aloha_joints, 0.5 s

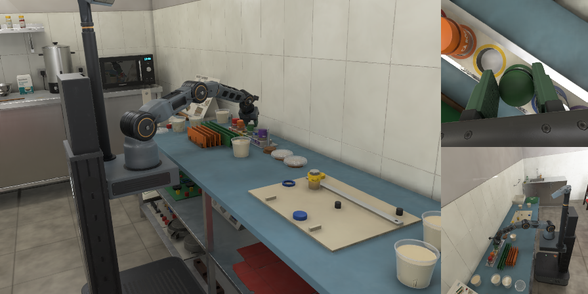R joints -18 66 43 20 40 144, 740 262 890, 42 37 -83, 66 -75 0, 43. Torso joints 467. Base. Camera -293 -1484 1390, 41 86 -30, 89 -44 -4
[-0.310, 1.157, 0.753, 0.352, 0.704, 2.522, 0.46, 0.467, 0.000, 0.000, 0.000]

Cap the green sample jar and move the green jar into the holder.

[-0.310, 1.151, 0.752, 0.349, 0.709, 2.526, 0.62, 0.467, 0.000, 0.000, 0.000]
